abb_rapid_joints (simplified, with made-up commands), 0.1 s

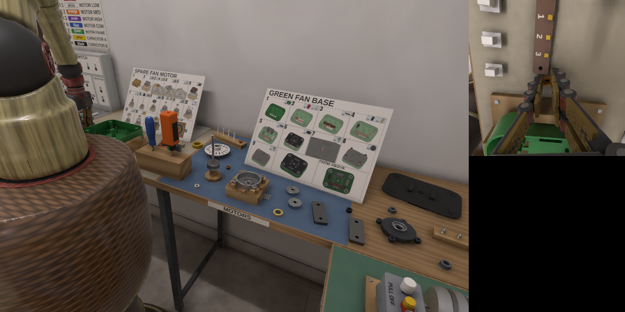R joints -44 40 33 70 0 37 132, 499 460 26, -1 0 -100, 100 4 -1, 13. Torso joints 287. Base. Camera -242 -489 484, 83 28 -48, 33 -94 3
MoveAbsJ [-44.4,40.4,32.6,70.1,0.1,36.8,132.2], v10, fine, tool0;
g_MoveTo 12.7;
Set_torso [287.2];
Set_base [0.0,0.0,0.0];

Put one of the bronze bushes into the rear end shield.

MoveAbsJ [-44.3,40.1,32.8,70.5,0.1,36.6,132.1], v20, fine, tool0;
g_MoveTo 8.4;
